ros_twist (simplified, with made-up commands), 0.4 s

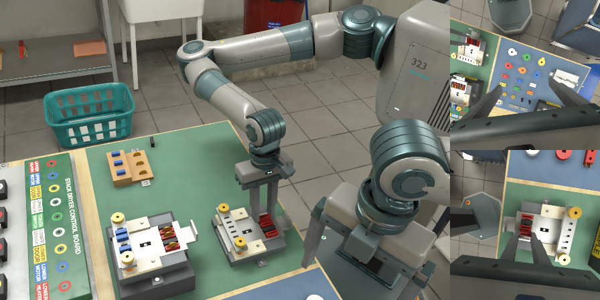R 477 -193 46, 1 13 -99, 90 -44 -5, 31. L 682 92 294, 0 0 -100, 0 100 0, 128. Base. Camera 1069 153 845, -58 -48 -66, -67 74 5

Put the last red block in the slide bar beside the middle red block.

right_twist: {linear: {x: 0.000, y: 0.011, z: -0.012}, angular: {x: -0.23, y: 0.02, z: 0.00}}
right_gripper: {position: 0.021}
left_twist: {linear: {x: 0.000, y: 0.001, z: 0.000}, angular: {x: 0.00, y: 0.00, z: 0.00}}
left_gripper: {position: 0.128}
cmd_vel: {linear: {x: 0.000, y: 0.000}, angular: {z: 0.000}}
